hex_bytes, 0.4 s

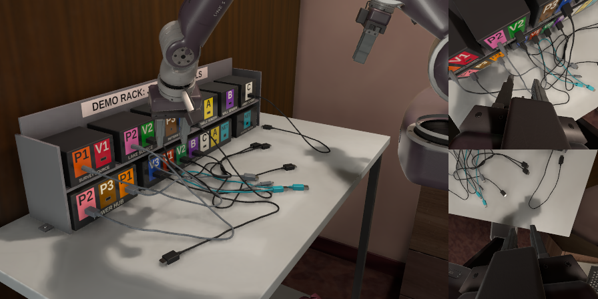R 354 198 1134, -28 96 5, 20 1 98, 29. L -108 315 847, -15 90 40, 95 2 30, 39. Base. Camera 490, 0 38 93, 100 -1 0

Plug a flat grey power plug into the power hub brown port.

7F97FF7FC800800800B0AA47CF590457B81AD8E94F800800800
